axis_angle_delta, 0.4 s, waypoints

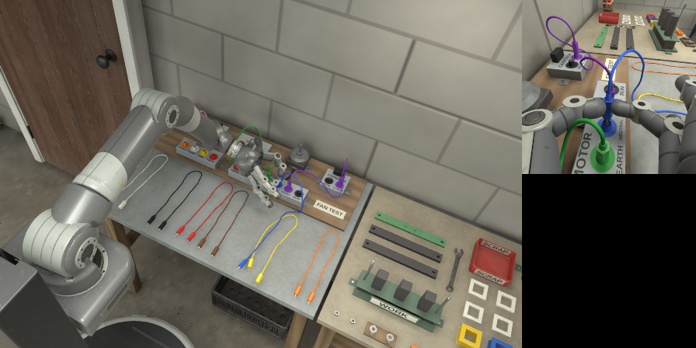R 721 -235 85, 9 -94 -34, -100 -10 0, 5, tips 0 -16 158, 30 95 176, 0 12 160, -30 98 176. Base. Camera -219 -559 1289, 59 25 -77, 46 -89 6

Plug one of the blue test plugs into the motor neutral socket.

position: -0.1 1.2 -0.1; rotation: 0.90 0.32 0.28 0.1; gripper: 0.0; thumb: 0.0 0.8 -0.4; middle: 0.0 -1.4 -0.8; ring: 0.0 0.0 0.0
base: 0.0 0.0 0.0
